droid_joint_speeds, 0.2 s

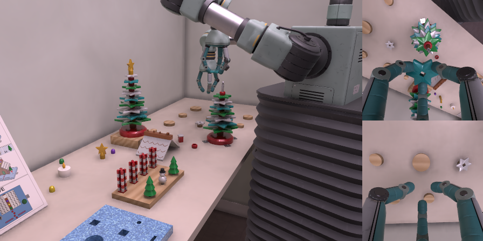R joints 94 18 -96 61 -118 106 111, 628 -140 150, 0 0 -100, 23 97 0, 34, tips 0 -25 147, 21 12 147, -22 12 147. L joints 118 23 -98 108 -98 104 -138, 422 64 289, 1 1 -100, -99 13 -1, 33, tips 0 24 147, 21 -12 147, -22 -13 146. Torso joints 330. Base. Camera -307 996 455, 67 -68 -30, -71 -70 1

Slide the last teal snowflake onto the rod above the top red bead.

[0.00, 0.00, 0.00, 0.00, 0.00, 0.00, 0.00, 0.76, 0.000, 0.000, 0.000, 0.000, 0.000, 0.000, 0.000, 0.000, 0.000, -0.10, -0.07, 0.06, 0.26, -0.05, -0.12, 0.30, 0.87, 0.000, 0.000, 0.000, 0.000, 0.000, 0.000, 0.000, 0.000, 0.000, 0.000, 0.000, 0.000, 0.00]
